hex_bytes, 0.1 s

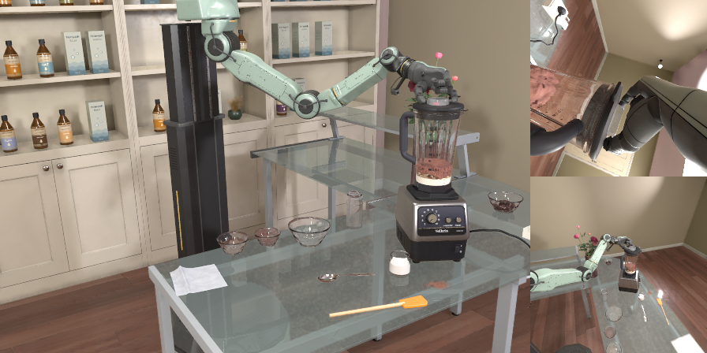R 535 261 1604, -12 41 -91, 99 0 -13, 50, tips 19 9 149, 20 104 150, 8 52 89, -13 48 79. Camera 778, -1 29 96, 100 4 0

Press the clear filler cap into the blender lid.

800800800800800800900800800800800800800800800800800800800
